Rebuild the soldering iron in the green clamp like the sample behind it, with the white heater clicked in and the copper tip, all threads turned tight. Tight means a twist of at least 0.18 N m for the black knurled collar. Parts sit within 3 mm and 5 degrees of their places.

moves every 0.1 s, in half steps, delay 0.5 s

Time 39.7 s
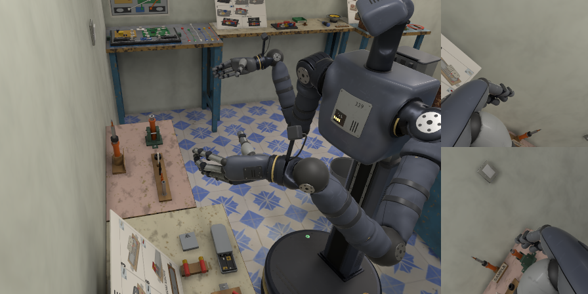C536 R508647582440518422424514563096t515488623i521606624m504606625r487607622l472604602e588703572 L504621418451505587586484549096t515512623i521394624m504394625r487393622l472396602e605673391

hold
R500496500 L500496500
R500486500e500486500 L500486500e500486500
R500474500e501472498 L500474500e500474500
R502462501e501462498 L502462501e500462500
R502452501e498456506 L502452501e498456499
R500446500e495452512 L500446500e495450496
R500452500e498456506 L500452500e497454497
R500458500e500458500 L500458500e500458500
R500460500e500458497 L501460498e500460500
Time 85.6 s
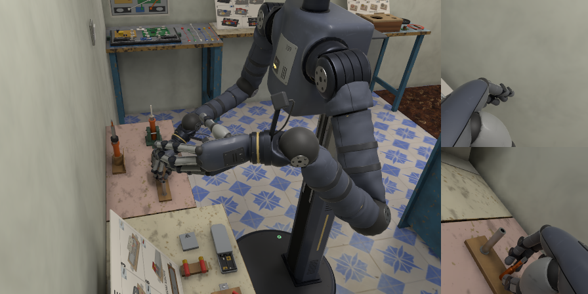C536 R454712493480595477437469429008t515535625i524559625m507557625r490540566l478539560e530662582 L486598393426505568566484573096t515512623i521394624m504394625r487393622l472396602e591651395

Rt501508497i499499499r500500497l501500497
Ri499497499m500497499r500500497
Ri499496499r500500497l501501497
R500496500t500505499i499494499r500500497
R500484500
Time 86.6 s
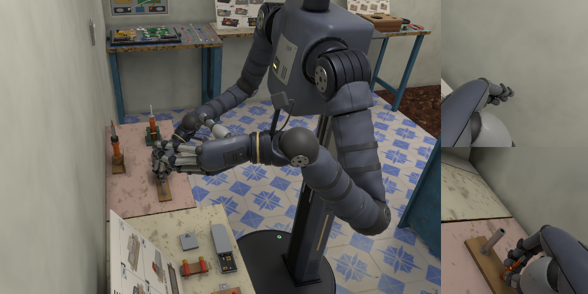C536 R454711493480595477437469429001t515538624i524556626m506552625r490540561l479540555e530662582 L486598393426505568566484573096t515512623i521394624m504394625r487393622l472396602e591651395

R485428551503500497500
R479436567503500497500
R476448580503498497500
R475458590504498495500
R473466593504500495500
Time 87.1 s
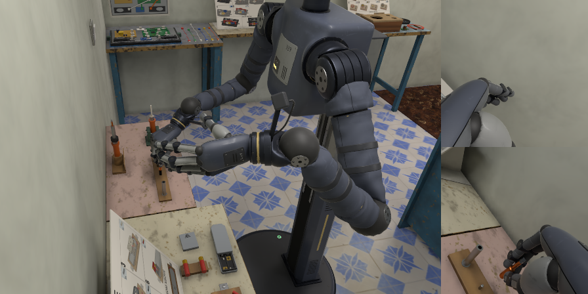C536 R453694497479595477437469429001t515538624i524556626m507552625r490541559l479541554e529660586 L486598393426505568566484573096t515512623i521394624m504394625r487393622l472396602e591651395

R471470594504500495500
R471474594504500495500e497430561
R471472594504500495500
R473474596504500495500
R473472596
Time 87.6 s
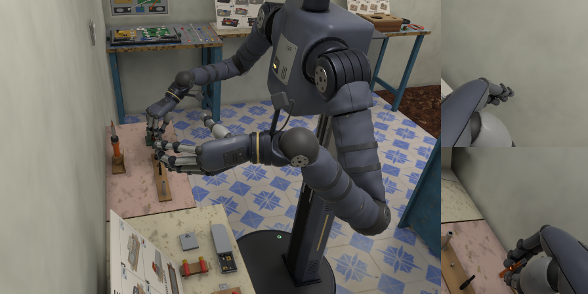C536 R447680517482596480436473428001t515539624i524556625m507552625r490542559l479541554e523647603 L486598394426505568566484573096t515512623i521394624m504394625r487393622l472396602e591651395

R474474591503500497500
R475478584505500497500
R478484568
R484490552503500497500
R489498538t502506499
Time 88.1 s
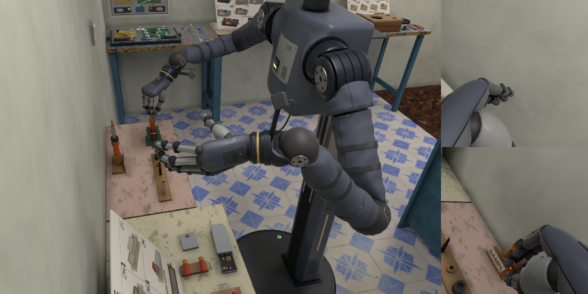C536 R440672543486598484436478427000t515539624i524556625m507552625r490542559l479541554e521627619 L486598394426505568566484573096t515512623i521394624m504394625r487393622l472396602e591651395

R492504528
R497504516
hold
hold
hold
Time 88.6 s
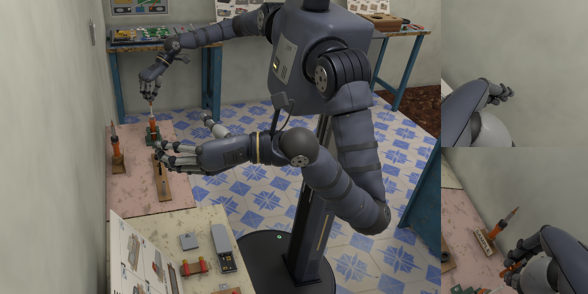C536 R435668561488598486435482426000t515539624i524556625m507552625r490542559l479541554e522614626 L486598394426505568566484573096t515512623i521394624m504394625r487393622l472396602e591651395

Rt501504499
R500502500501500498500l500499501
R500504500504500495500i499496499r500500501
R497504500505500494500t501505498m500500499
R497506500505500494500
R498508499
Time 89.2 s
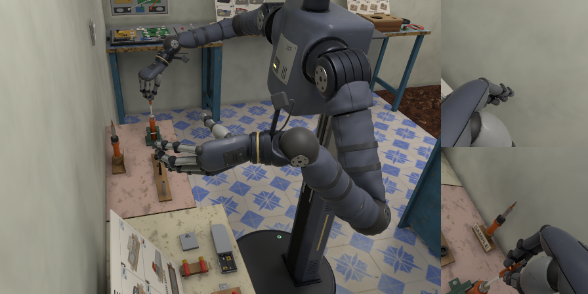C536 R434668564488598486435482426001t516539625i524556625m507552625r490542559l479541554e523613627 L486598393426505568566484573096t515512623i521394624m504394625r487393622l472396602e591651395

R500510500501500498500
R500512500
R500518500
R500524500
R500528500
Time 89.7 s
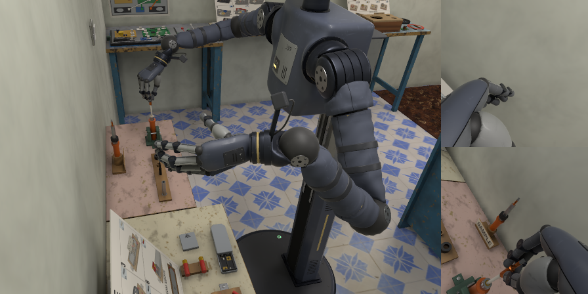C536 R434670564493599490434487426001t516538624i524556626m507553625r490541560l478540555e521614626 L486598393426505567566484573096t515512623i521394624m504394625r487393622l472396602e591651395

R500524500
R500512500
R502504501
hold
hold
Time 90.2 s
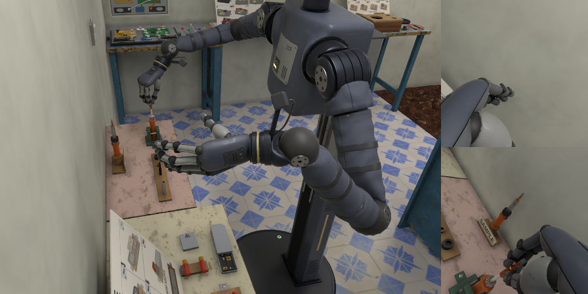C536 R434675564493599490434488426001t516538624i524556626m507553625r490541560l478540555e521617624 L486598394426505568566484573096t515512623i521394624m504394625r487393622l472396602e591651395

Rt500503499i499497499m500500501
Rt500501500i500499500m500500501
Rt500499500i500501500m500501500
Rt500498500i500502500m500502499
Rt500497500i500503500m500504500
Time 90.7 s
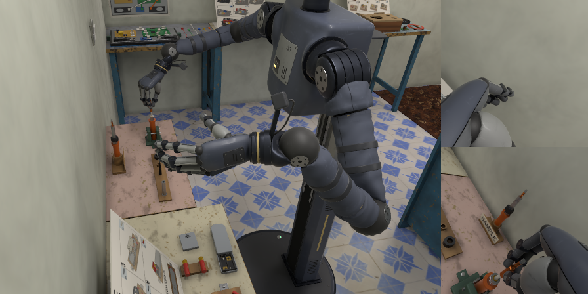C536 R434677564493599490434488426001t516538624i524556626m507553625r490541560l478540555e521619624 L486598393426505568566484573096t515512623i521394624m504394625r487393622l472396602e591651395

Rt500496500i500504500m500505500
Rt500489500i500511499m500514500r500500502l500500502
Rt500490500l500499503
Rt500492500r499500503l500499504
hold
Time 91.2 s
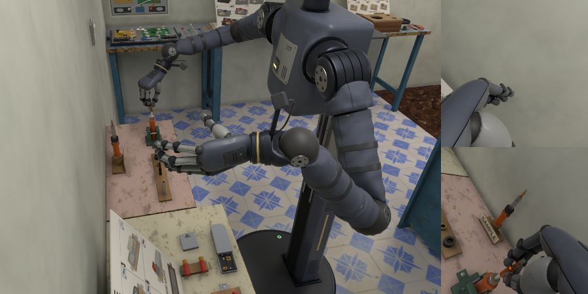C536 R434677564493599490434488426005t515537624i524558626m506554625r490541560l478540555e521619624 L486598394426505568566484573096t515512623i521394624m504394625r487393622l472396602e591651395

Rr500500502
Rr500500502l501500501
R500496500
R500482500r500499501
R500464500r500499501
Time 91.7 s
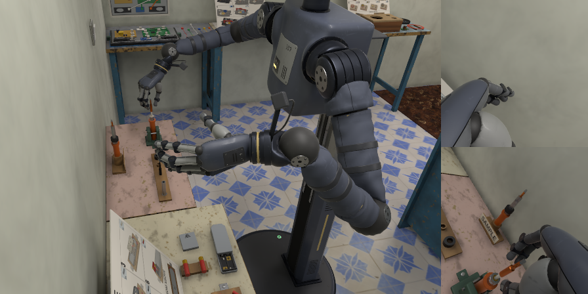C536 R434677564493599490434488426029t515525625i524569625m507569625r490541563l478539559e521619624 L486598394426505568566484573096t515512623i521394624m504394625r487393622l472396602e591651395

R500442500
R502430491
R511452462499500502500
R522486429497498503500
R527512407495496503500
R528522400493496505500
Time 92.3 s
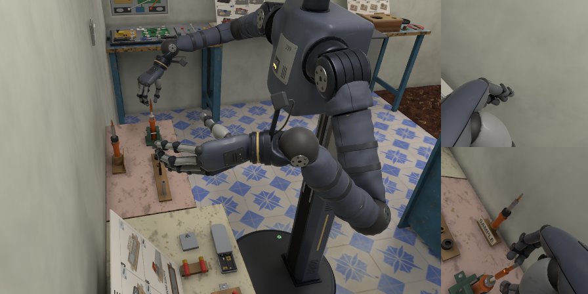C536 R434672564493599490434488426030t515524625i524569625m507569625r490540566l479539560e521617625 L486598394426505568566484573096t515512623i521394624m504394625r487393622l472396602e591651395

R528528400493496505500
R530530401493496505500
R530530401495496506500
R530530401495498506500
R530530401493498505500
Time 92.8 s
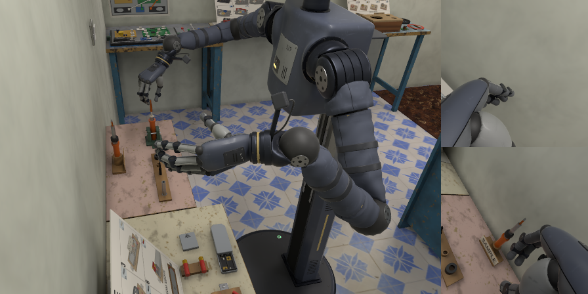C536 R438666549491599487436484425030t515524625i524569625m507569625r490540566l479539560e519617624 L486598394426505567566484573096t515512623i521394624m504394625r487393622l472396602e591651395

R530530401493496505500
R530532401496496505500
R528534403496496505500
R528536403493496505500
R527540407493498505500
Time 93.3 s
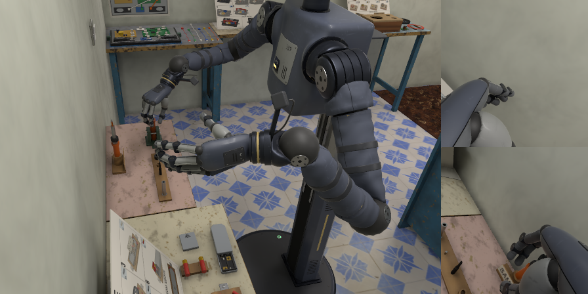C536 R446674522487597482439477424030t515524625i524569625m507569625r490540566l479539560e517635612 L486598394426505567566484573096t515512623i521394624m504394625r487393622l472396602e591651395

R524544420496498505500
R519546435496498505500
R515550452
R512554465497498503500
R507548480
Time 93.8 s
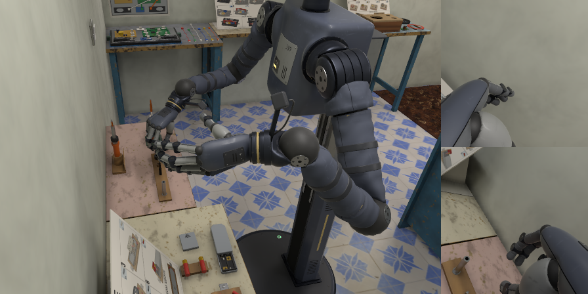C536 R454684493483596476443471423030t515524625i524569625m507569625r490540566l479539560e519655589 L486598393426505567566484573096t515512623i521394624m504394625r487393622l472396602e591651395

R505536491
R501520498
hold
hold
hold
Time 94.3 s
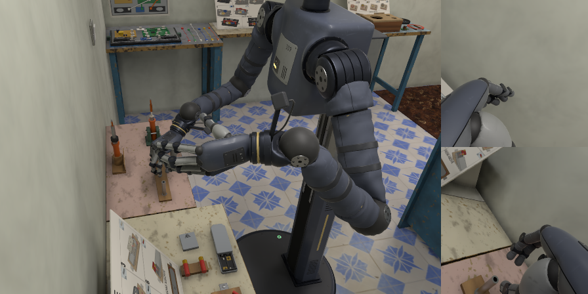C536 R457696480481595474445468423030t515524625i524570625m507569625r490540566l479539560e522660579 L486598393426505567566484573096t515512623i521394624m504394625r487393622l472396602e591651395

R500514500t500506500i500496501m500496501
R500530500
R500536500i499495500m500495500
R500532500t500505500i499493500m500494500
R502520501t500504500i500493500m500494500
Rt500505500i500494500m500495500
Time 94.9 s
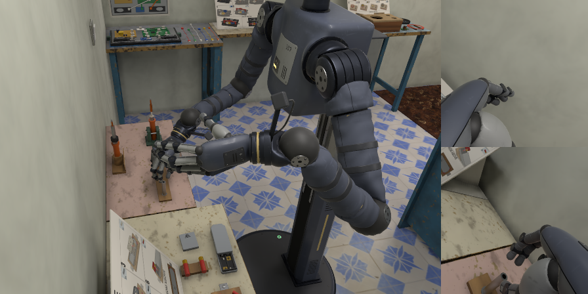C536 R458700480481594473445467423030t515524625i524570625m507569625r490540566l479539560e524661578 L486598393426505568566484573096t515512623i521394624m504394625r487393622l472396602e591651395

Rt500505500i500493500m500494500
Rt500505500i500493500m500494500
Rt500501499i500496499m500498499
Rt500506498i499497498m500498498
Rt501511496i499497498m499497497r500500497l500500497
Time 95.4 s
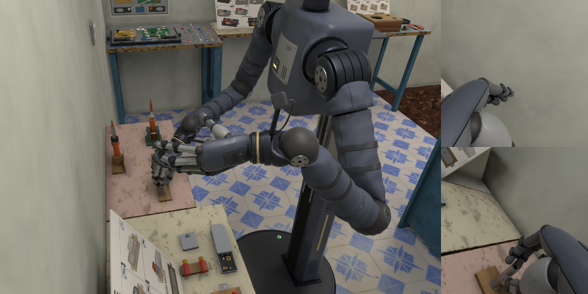C536 R458707480481594473445467423014t515532625i524561626m507561626r490540566l479539560e524662577 L486598393426505567566484573096t515512623i521394624m504394625r487393622l472396602e591651395

Rl501500497
Ri499496498m500496498r500500497
Ri499495498r500500497l501501497
R498496499
R498482499
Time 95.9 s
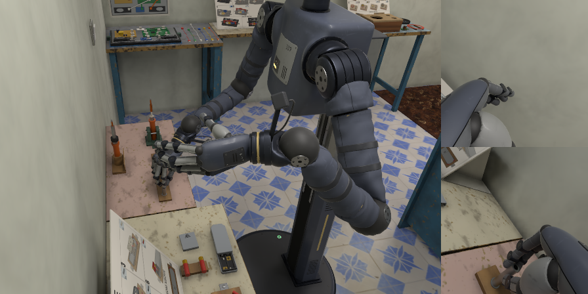C536 R458707480481594473445467423008t515534625i524555626m507557626r490540566l479539560e524662577 L486598393426505568566484573096t515512623i521394624m504394625r487393622l472396602e591651395

R500464500r500501497l500500498
R499440504
R496422510501502498500
R493414520501504498500r500501498l500501498
R491416532501506498500
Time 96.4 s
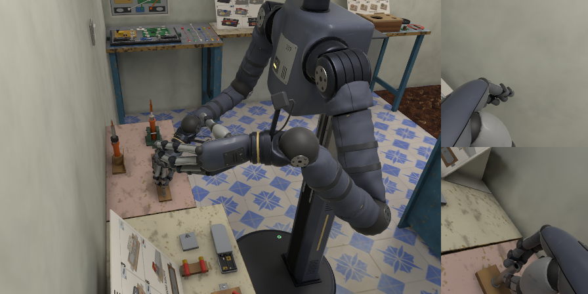C536 R458707480481595474445467423006t515536624i524556625m507557625r490540561l479540555e524662577 L486598394426505568566484573096t515512623i521394624m504394625r487393622l472396602e591651395

R487420549501508498500
R482426564501512498500r499501499l500501499
R477438578503514497500e498478548
R475450590501516496500
R473460596503518497500
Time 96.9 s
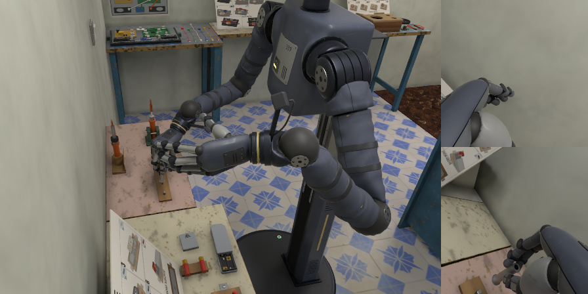C536 R457691482481595474444468424006t515536624i524556625m507557625r490541558l479540553e522660580 L486598393426505568566484573096t515512623i521394624m504394625r487393622l472396602e591651395

R472466600503518497500
R472470600504518495500
R472470600504518495500
R472470600503518497500
R472470600503518497500
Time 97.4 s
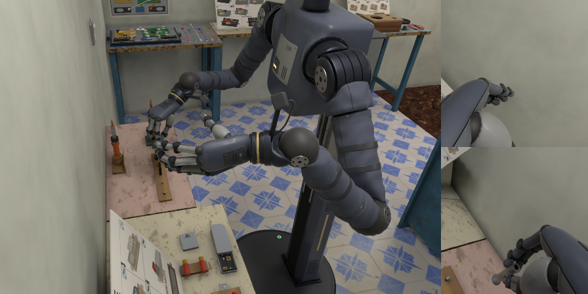C536 R451671503480595478433470432006t515536624i524556625m507557625r490542556l478542551e521652595 L486598393426505568566484573096t515512623i521394624m504394625r487393622l472396602e591651395

R472470600504518495500
R470470599504518495500
R471472594503518497500
R474476588503516497500e515460532
R480482572504512498500
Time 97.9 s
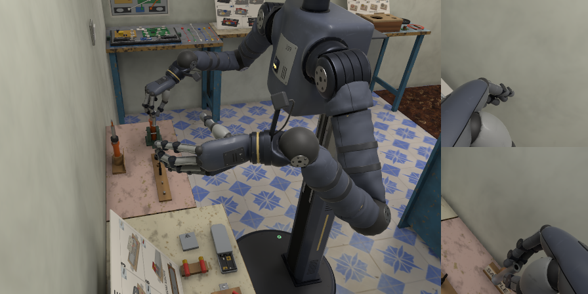C536 R444664528480596483423474442006t515536624i524556625m507557625r490542556l478542551e524642609 L486598393426505568566484573096t515512623i521394624m504394625r487393622l472396602e591651395

R485490554504510498500
R489498538501508498500
R491502529501506498500
R496502517
hold
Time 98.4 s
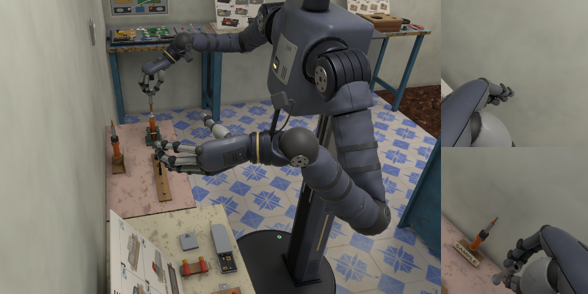C536 R437656554481597488414478455006t515536624i524556625m507557625r490542556l478542551e528628621 L486598394426505568566484573096t515512623i521394624m504394625r487393622l472396602e591651395

hold
hold
R501508498503500500500
R501514498504500498500
R501520498
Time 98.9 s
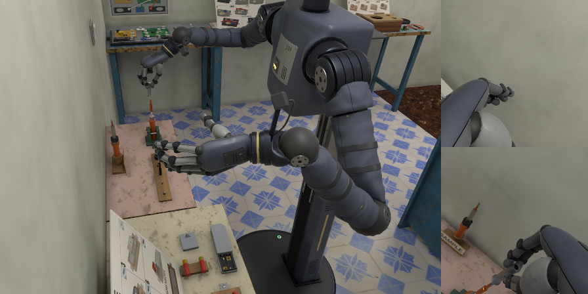C536 R434655564481598491411479460006t515536624i524556625m507557625r490542556l478542551e529625624 L486598394426505568566484573096t515512623i521394624m504394625r487393622l472396602e591651395

R500526500501500498500
R500534500
R500538500
R501546498t502509498r500501499
R500552500
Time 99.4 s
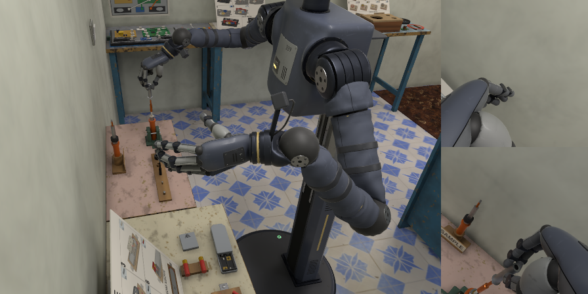C536 R434657564482598493411481459006t515536624i524556625m507557625r490542556l478542551e529625623 L486598394426505568566484573096t515512623i521394624m504394625r487393622l472396602e591651395

R500552500
R500550500
R500538500
R500526500
hold
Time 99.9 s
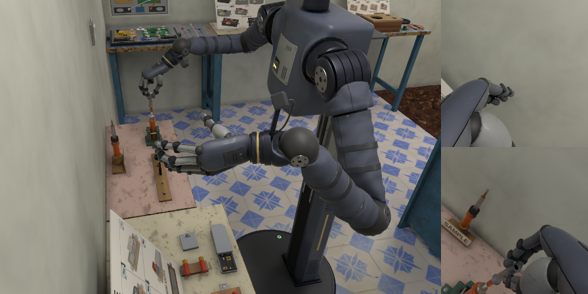C536 R434668564483598494411482459006t516536624i524556625m507557625r490543556l478542551e531629621 L486598394426505568566484573096t515512623i521394624m504394625r487393622l472396602e591651395

hold
hold
hold
R500498500501500498500
R500496500503500497500
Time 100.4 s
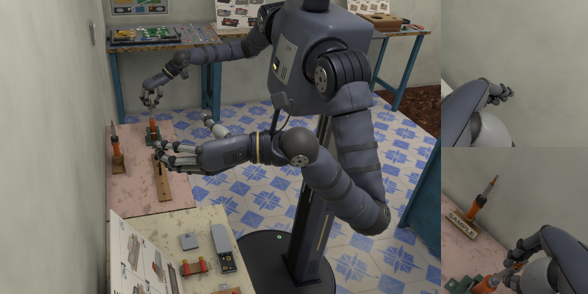C536 R434678564483598494411482459005t516536625i524556625m507557625r490543556l478542551e532634618 L486598394426505568566484573096t515512623i521394624m504394625r487393622l472396602e591651395

R500498500504500498500
R498502499504500498500
hold
hold
hold
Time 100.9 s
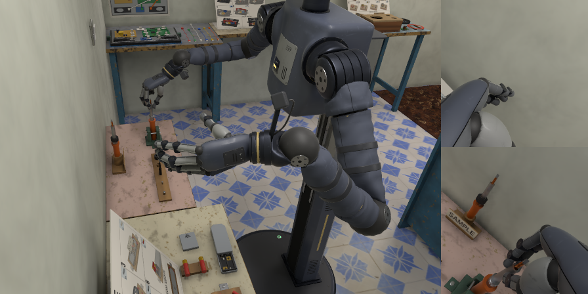C536 R434678564484599495410483459005t516536625i524556625m507557625r490543556l478542551e532634618 L486598394426505568566484573096t515512623i521394624m504394625r487393622l472396602e591651395

Rt500505498i499497499m500498499
Rt499500500i500499500m500499500
Rt500499500i500502500m500502500
Rt500498500i500503500m500503500
Rt501497500i500504500m500504500
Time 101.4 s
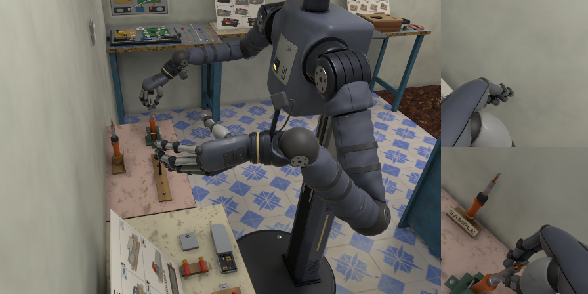C536 R434678564484599496410484459005t516536625i524556625m507557625r490543556l478542551e531634618 L486598394426505568566484573096t515512623i521394624m504394625r487393622l472396602e591651395

Rt500493500i500509500m500508500r500499502l500499501
Rt500485500i500516500m500515500r501496503l501497503
Rt499486500i499515500m500514500r500499505l501498505
Rr500499504
Rr500501505l500500502
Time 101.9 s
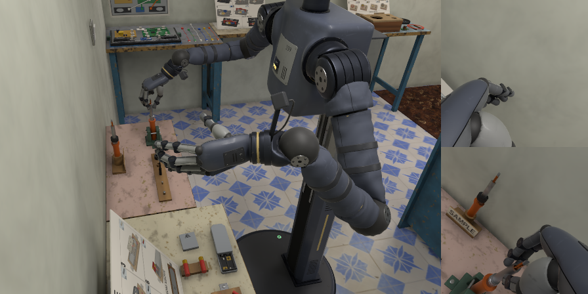C536 R434678564484599496410484459010t516534625i525558625m507559625r490543556l478542551e531634618 L486598394426505568566484573096t515512623i521394624m504394625r487393622l472396602e591651395

Rl500501503
Rr500500503
hold
Rr500500502l500500501
R500492500r500499501
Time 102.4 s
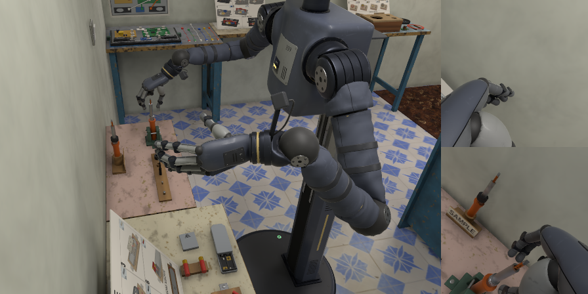C536 R434678564484599496410484459043t515518625i524576626m507576625r490541561l479539555e531634618 L486598394426505568566484573096t515512623i521394624m504394625r487393622l472396602e591651395

R500476500r500499501l500499501
R500454500
R502432501
R505440488500494497500l501500501
R510476464501482496500
R514518444501472496500
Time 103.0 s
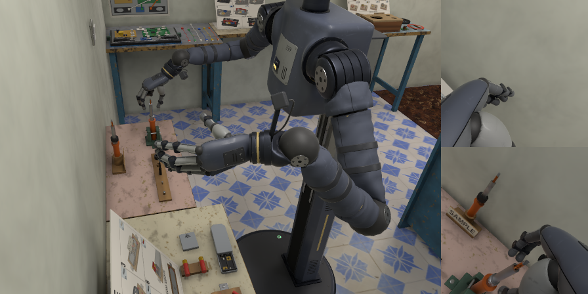C536 R434677564484599496410484459044t515517625i524576625m507576625r490541565l478540558e531634618 L486598394426505568566484573096t515512623i521394624m504394625r487393622l472396602e591651395

R518548433502468494500
R519566429502466494500
R519570429502464494500
R519572429502464494500
R521574430502466494500
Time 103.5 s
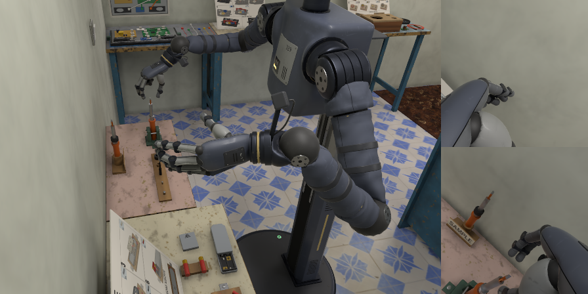C536 R435665561486599496413486454044t515517625i524576625m507576625r490540566l479539560e527628621 L486598394426505568566484573096t515512623i521394624m504394625r487393622l472396602e591651395

R517574441501472496500
R511572459501480496500
R508568475500488497500
R505566485500492500500
R504558493500496500500
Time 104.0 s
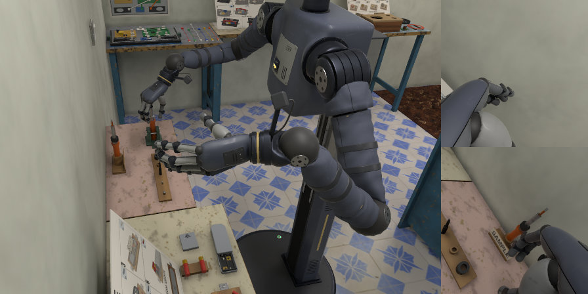C536 R440682542493600495431492428044t515517625i524576625m507576625r490540566l479539560e520636613 L486598394426505567566484573096t515512623i521394624m504394625r487393622l472396602e591651395

R501546498
R500528500
R500512500
hold
hold
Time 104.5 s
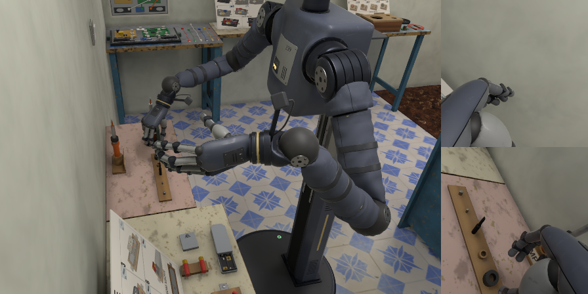C536 R443701532497600496445495417044t515517625i524576625m507576625r490540566l479539560e517644604 L486598393426505567566484573096t515512623i521394624m504394625r487393622l472396602e591651395

hold
R500514500t500506500i500495500m500495500
R500530500
R500536500t500506500i500495500m500495500
R500530500t500506500i500495500m500495500
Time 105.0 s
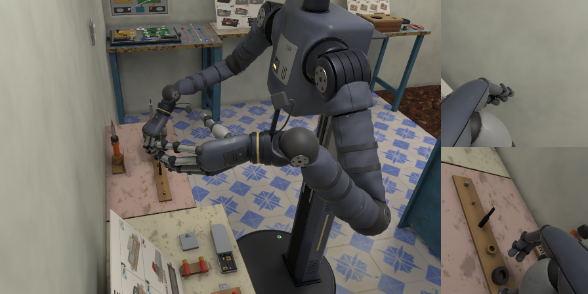C536 R443708531497600496445495417044t515517625i524576625m507576625r490540566l479539560e518646602 L486598393426505568566484573096t515512623i521394624m504394625r487393622l472396602e591651395

R500518500t500505500i500495500m500495500
Rt500505500i500495500m500495500
R500500500t500506500i500494500m500495500
Rt500506499i500494500m500495500
Rt500502499i500499500m500499500
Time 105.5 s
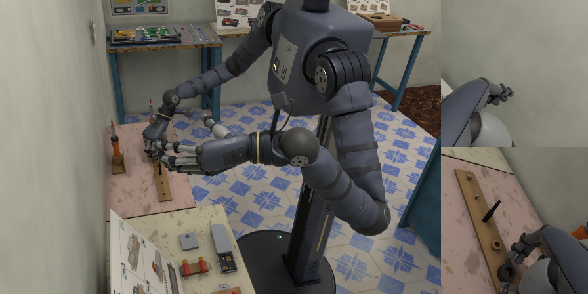C536 R443714531497600496445495417033t515523625i524571626m507571625r490540566l479539560e518648600 L486598393426505567566484573096t515512623i521394624m504394625r487393622l472396602e591651395

Rt500506498i500498499m499498499l500500499
Rt501511497i499496498m499496498r500500497l500500497
Rt501512497i499495498
Rm500495498r500500497l501500497
Rr500500497l501501498
